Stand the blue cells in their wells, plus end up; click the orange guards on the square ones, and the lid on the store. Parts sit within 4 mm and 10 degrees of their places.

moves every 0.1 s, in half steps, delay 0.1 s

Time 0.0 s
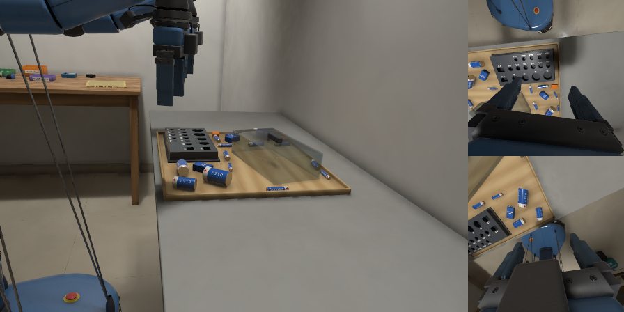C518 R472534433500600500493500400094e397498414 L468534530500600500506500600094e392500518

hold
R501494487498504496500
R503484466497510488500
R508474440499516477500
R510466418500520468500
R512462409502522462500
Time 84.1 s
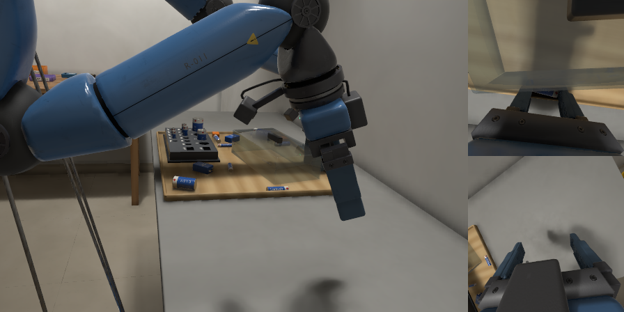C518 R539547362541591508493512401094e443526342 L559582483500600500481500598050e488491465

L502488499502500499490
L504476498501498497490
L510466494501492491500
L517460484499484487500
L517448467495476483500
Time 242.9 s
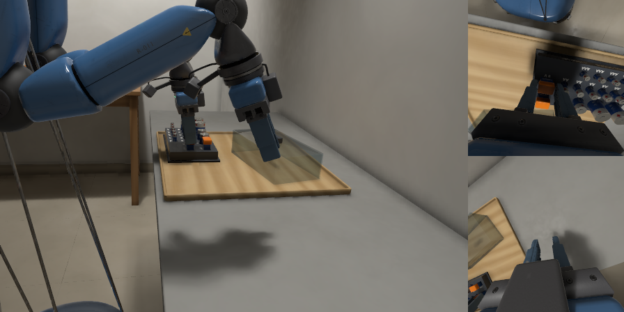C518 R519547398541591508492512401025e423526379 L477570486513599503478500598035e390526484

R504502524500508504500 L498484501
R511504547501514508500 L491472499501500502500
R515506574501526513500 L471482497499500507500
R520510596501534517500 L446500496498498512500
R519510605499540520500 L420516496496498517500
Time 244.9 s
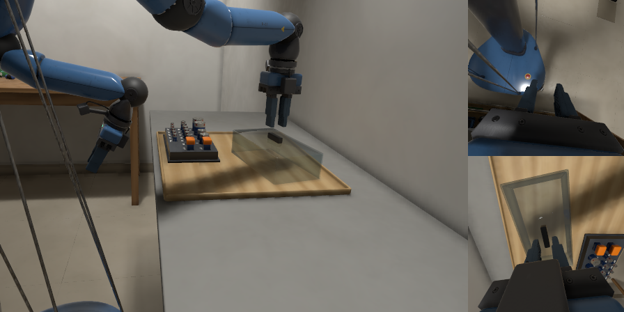C518 R531557484500600499409499459025e474490429 L412593487452588496477491597035e363519480

hold
hold
hold
hold
hold
R500508500
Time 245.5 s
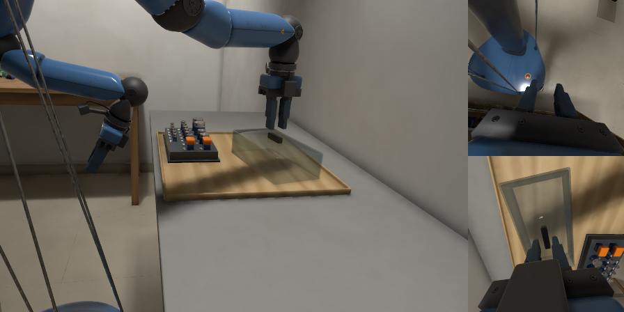C518 R531558484500600500409500459025e474490429 L412593487452588496477491597035e363519480

R503518501
R503524501
R500524500
R500522500
R500518500
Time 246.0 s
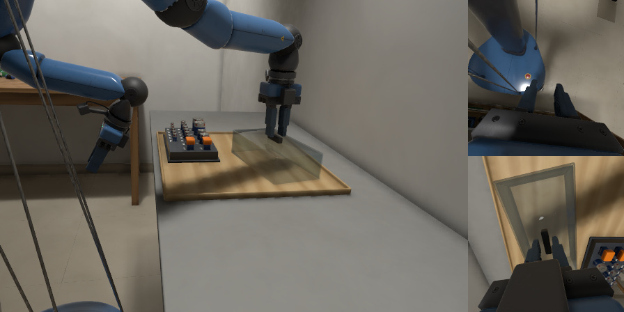C518 R532563484500600500409500459025e475488430 L412593487452588497477491597035e363519480

R500510500
R500506500
hold
hold
hold
R500500500500500500475
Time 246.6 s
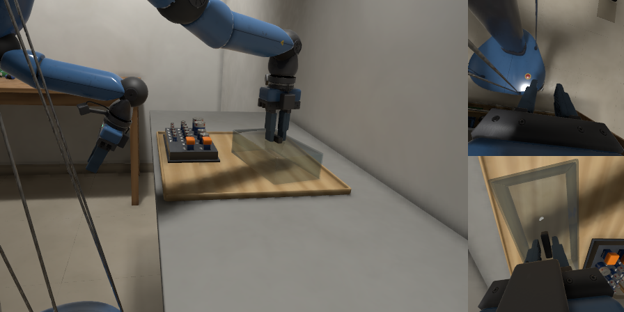C518 R532566484500600500409500459025e476487430 L412593487452588497477491597035e363519480

hold
hold
hold
hold
hold
R498488501
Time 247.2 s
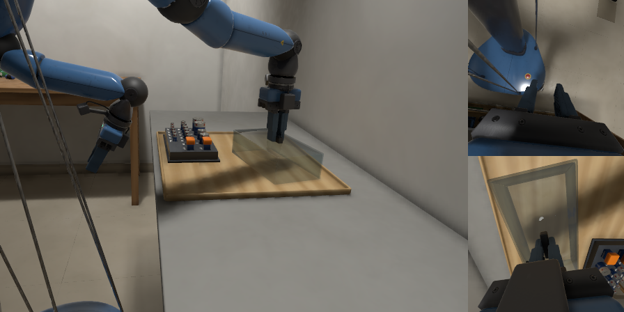C518 R532566484500600500409500459013e476486430 L412593487452588497477491597035e363519480

R493468503502500499500
R473450513503500503500
R442440526504502509500
R416438539505504511500
R401446543502506510500
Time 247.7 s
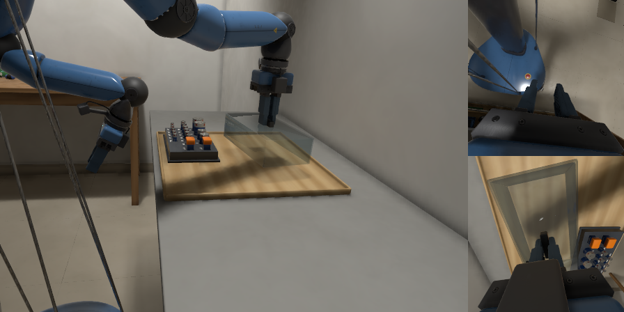C518 R526556487497600502408498460013e471493429 L412593487452588497477491597035e363519480

R395454543497506503500
R394462542496508495500
R393472544496512491500
R390478548495516489500
R391486549498516490500
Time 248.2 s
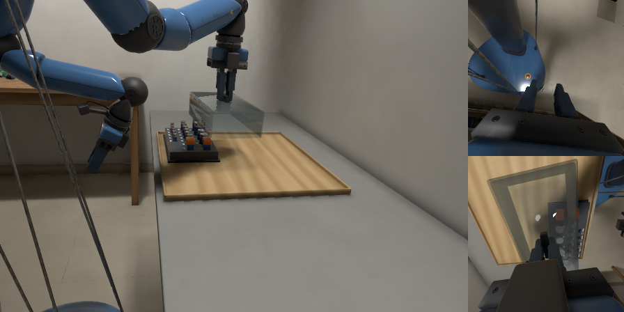C518 R494544500499600501405499469013e456501432 L412593487452588496477491597035e363519480

R398500546500514496500
R423512534501510502500
R457520518500504504500
R483518507
R496510502501500502500
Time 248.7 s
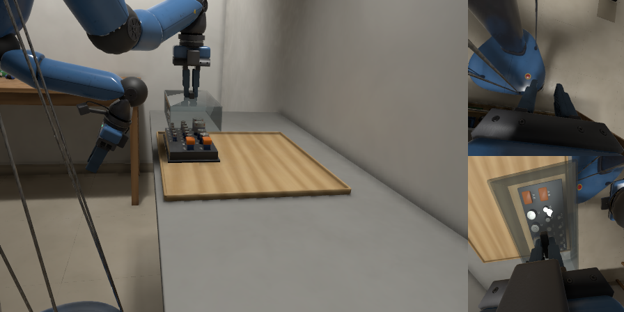C518 R474546509501600500402501478013e444502435 L411593487452588496477491597035e363519480

hold
hold
hold
hold
hold
hold
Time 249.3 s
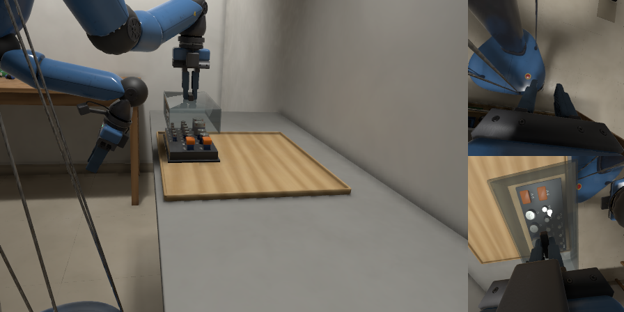C518 R474547509500600500402501478013e444502435 L412593487452588496477491597035e363519480

R500500500
R500504500
R498508501
R500510500
R500510500500502500500
R499510498
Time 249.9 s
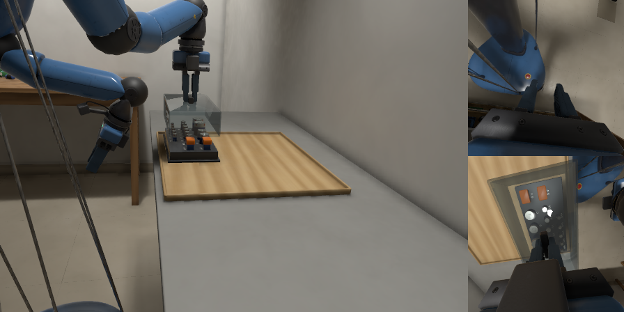C518 R474549509501600500402501478013e444503435 L412593487452588496477491597035e363519480

R500510500
R500510500
R500510500
R500510500
R498510501
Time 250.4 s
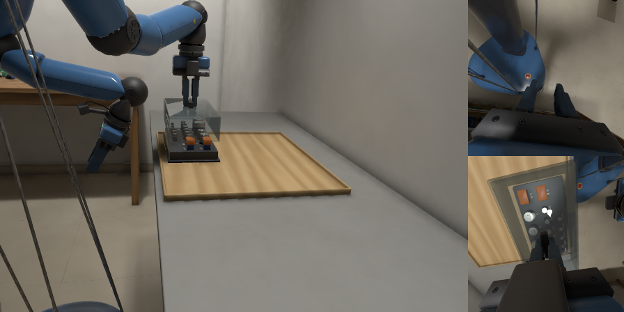C518 R474552509500600500402501479013e444503435 L412593487452588497477491597035e363519480

R494512502498500496500
R494510502
hold
hold
hold
hold
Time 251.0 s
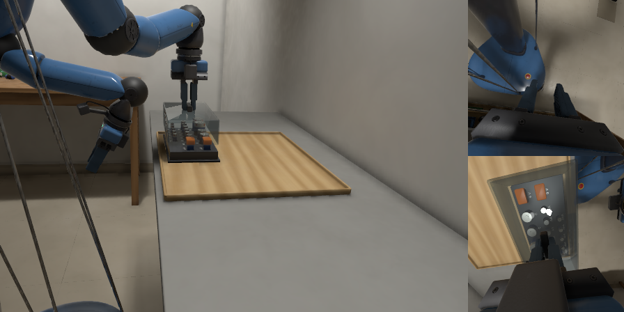C518 R473555509502600500402502479013e443503435 L412593487452588496477491597035e363519480

hold
R504500498501500502500
R507502497500500504500
R509502496500500506500
R509502496502500506500
R507506495502500506500
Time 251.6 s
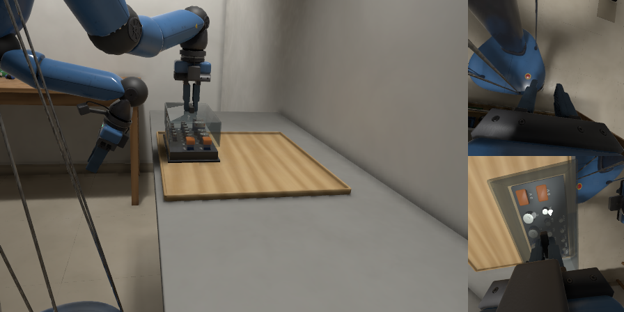C518 R474555509499600500402499479013e445502435 L412593487452588496477491597035e363519480

R505506496502500506500
R506506498502500506500
R504508498500500504500
R502508499
R496506502
